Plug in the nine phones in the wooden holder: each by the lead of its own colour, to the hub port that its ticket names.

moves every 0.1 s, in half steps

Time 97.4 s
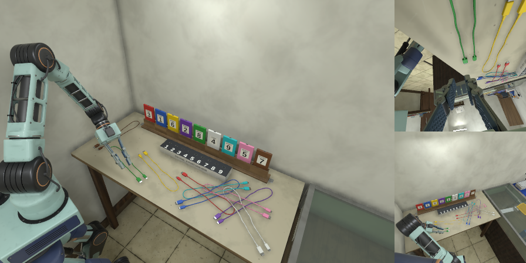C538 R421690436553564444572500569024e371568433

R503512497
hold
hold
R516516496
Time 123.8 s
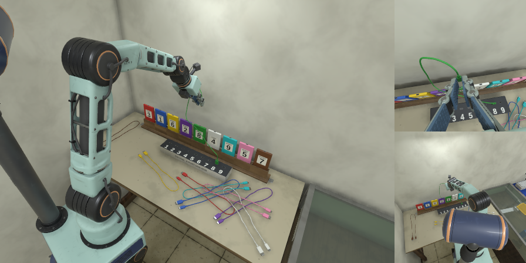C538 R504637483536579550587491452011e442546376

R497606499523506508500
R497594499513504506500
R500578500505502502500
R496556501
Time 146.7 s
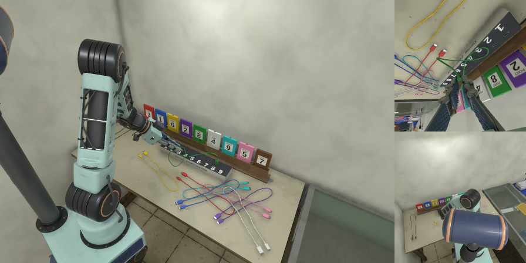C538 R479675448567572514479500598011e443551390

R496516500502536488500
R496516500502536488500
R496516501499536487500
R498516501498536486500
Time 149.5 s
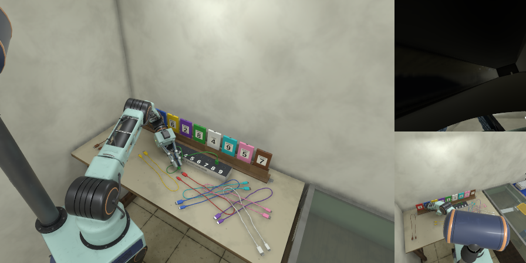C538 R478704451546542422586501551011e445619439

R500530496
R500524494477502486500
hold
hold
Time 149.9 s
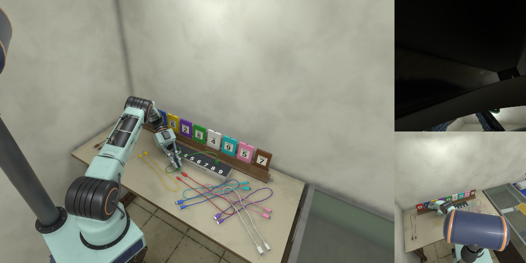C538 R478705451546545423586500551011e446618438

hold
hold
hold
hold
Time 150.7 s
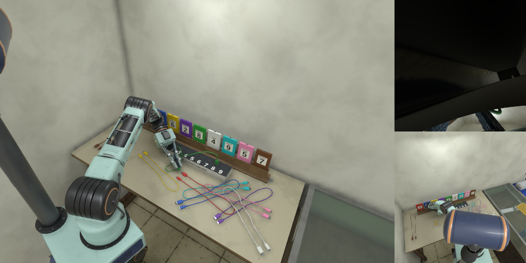C538 R478705451546545423586500552011e446617438

hold
hold
hold
hold
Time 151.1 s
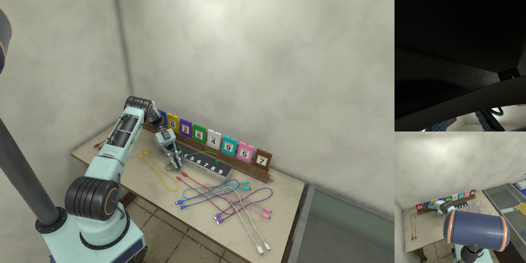C538 R478705451546543422586500551011e445619439

R500528496
hold
R500502504497500499500
hold
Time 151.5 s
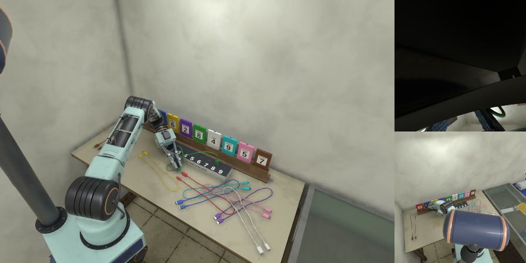C538 R478705452545545423586500551011e446617438

R501502502
hold
hold
hold
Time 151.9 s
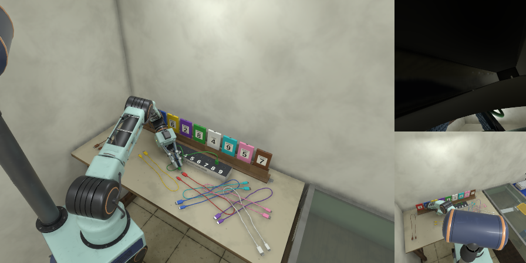C538 R479705452546545423586500551011e446617438

hold
hold
hold
hold
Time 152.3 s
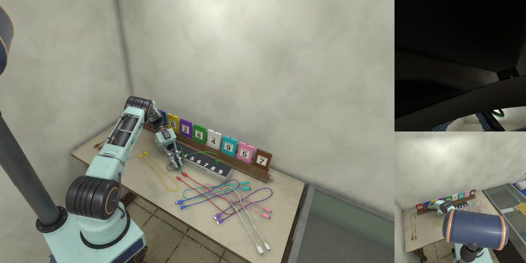C538 R479705452546545423586500551011e446617438

hold
hold
R493500505500494500500
R486498508503488501500
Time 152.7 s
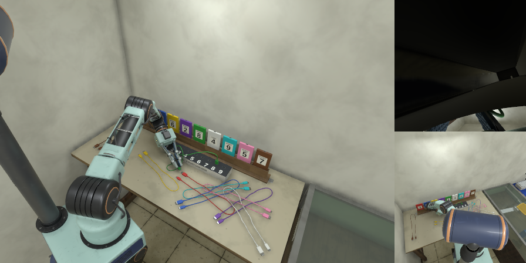C538 R478705452547545424585501553011e445617438

R480496510506480504500
R480494510509476505500
R480494508509474507500
R481496507509472507500
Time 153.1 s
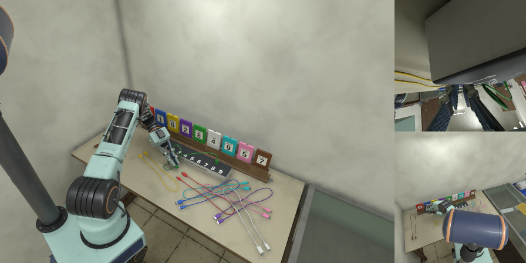C538 R474704454557550435575500566011e441607437

R483498507507470508500
R483500507507472508500
R481502507506472510500
R481504507506472510500
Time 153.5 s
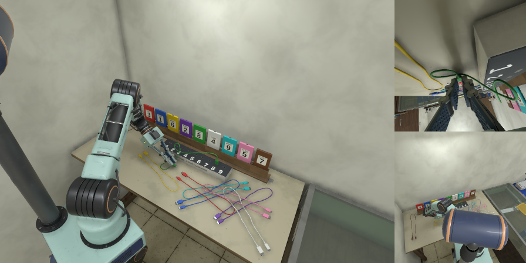C538 R471704455566557452559500581011e438597433

R486504508505476507500
R488506507504482505500
R488506507502486506500
R489504504501490504500
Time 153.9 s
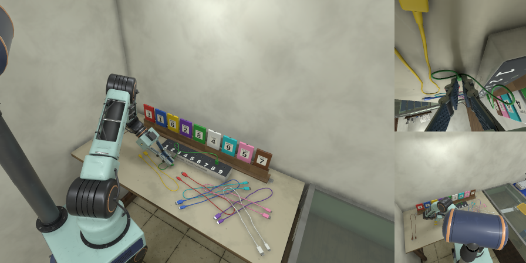C538 R468705457570562464545500589011e436592431

R493504503
R498504501501498502500
hold
hold
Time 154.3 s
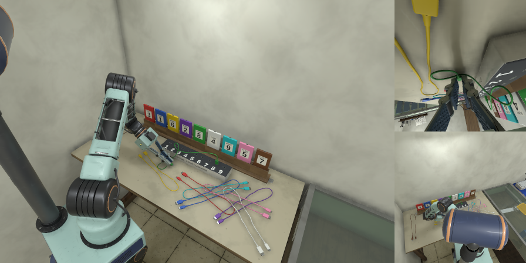C538 R467705457570563466543500590011e435591431

R498504501500502500513
hold
R500502500
hold
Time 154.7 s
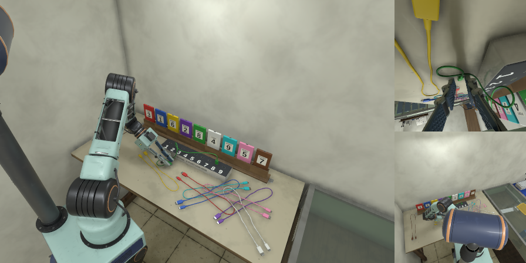C538 R467706457570563466544500590024e435591431

hold
hold
hold
R495494504
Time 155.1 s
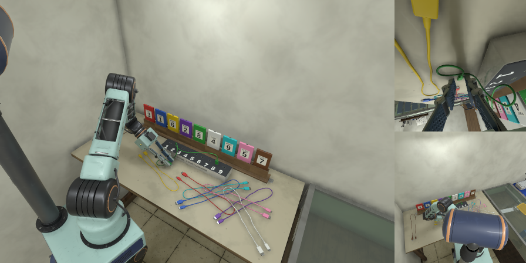C538 R467706457570563466544500590024e435591431

R486488508
R477480512
R475476512
R480480510
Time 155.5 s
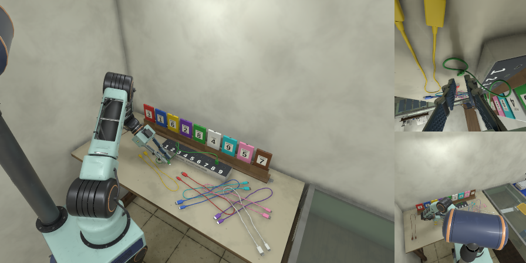C538 R463702459570563466544500590024e433590430

R487488505
R493496503
hold
hold
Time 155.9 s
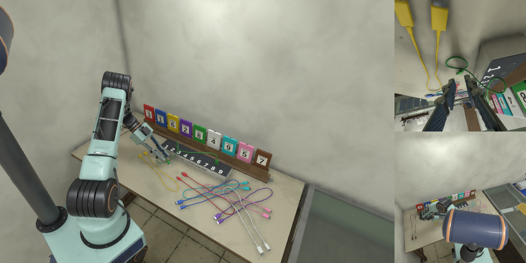C538 R461700460570563466544500590024e432589430

hold
R504500500500508504496
R507502501500518506500
R509502501501524508500
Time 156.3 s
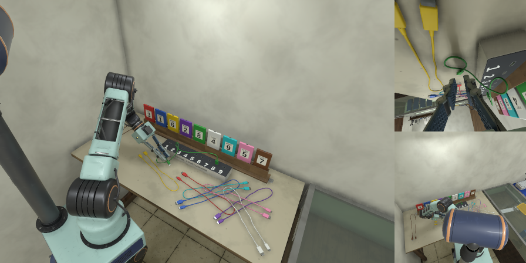C538 R462701460565565460552502586020e435590431

R507502501502526510500
R507502501504528511500
R509502501504530509500
R509502501504530509500
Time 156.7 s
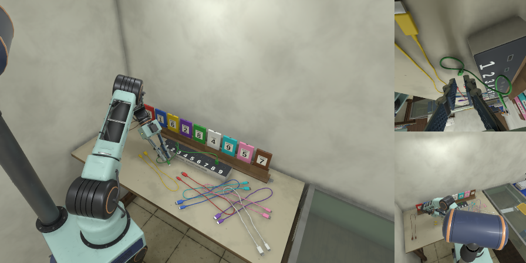C538 R463701460550570449569504573020e441593431

R509502501504528509500
R508500499506528509500
R506502500506530510500
R508502499506528509500
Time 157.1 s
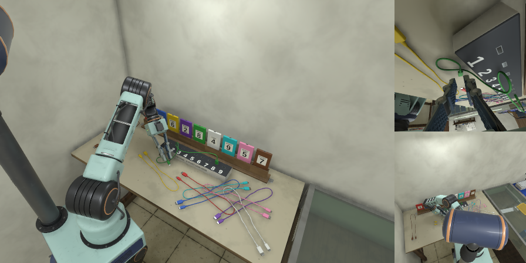C538 R465701461533575443582507556020e448595431

R510504498506526509500
R509512496504518505500
R511518496503512503500
R509520496
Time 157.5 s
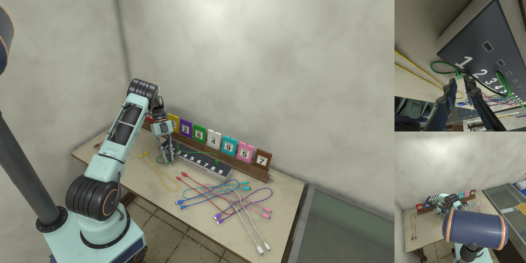C538 R467704460523578442589508546020e453596430

R506518498
hold
hold
hold
R499502498500500500480
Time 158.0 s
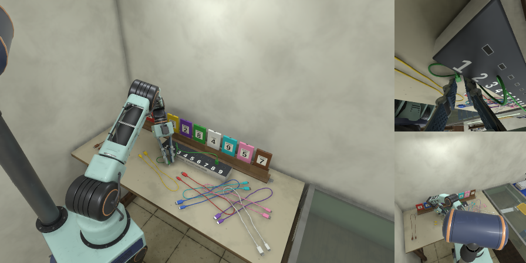C538 R467706460523578442589508546020e454597431

hold
hold
hold
hold
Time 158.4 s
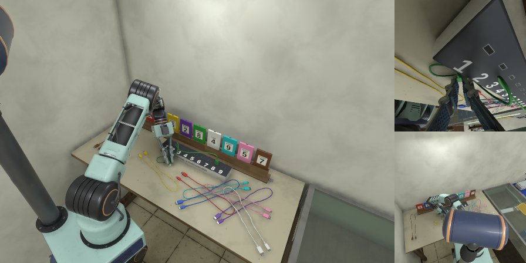C538 R467706459523578442589508546011e454597431

hold
hold
hold
R501480502
R503456503500498500500
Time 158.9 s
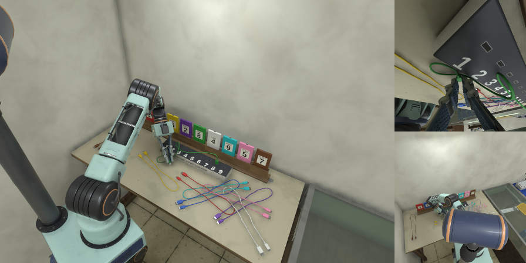C538 R467703460523578442588508546011e454596430

R503436503500490506500
R503426501500482511500
R503428501499476513500
R503432501499470518500
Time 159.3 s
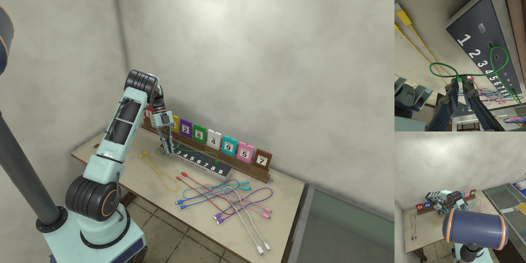C538 R468688460524580446580516558011e455586425

R503440501499466518500
R503444501499466518500
R500450500498466516500
R502454499498466516500
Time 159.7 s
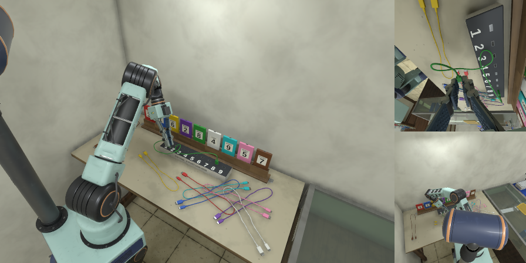C538 R468676460527583451559526576011e456577418

R503454501500466515500
R503456501500466515500
R501460502497466514500
R502462499496466512500
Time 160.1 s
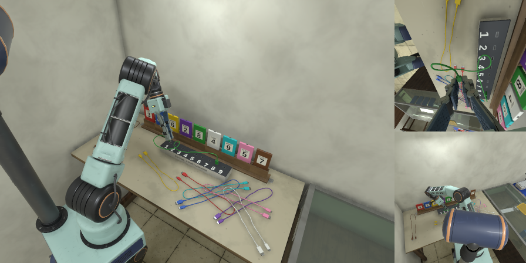C538 R469667460528586458534532588011e456570411

R503462501496466512500
R503462501499464513500
R503464501498464512500
R503466501498466512500
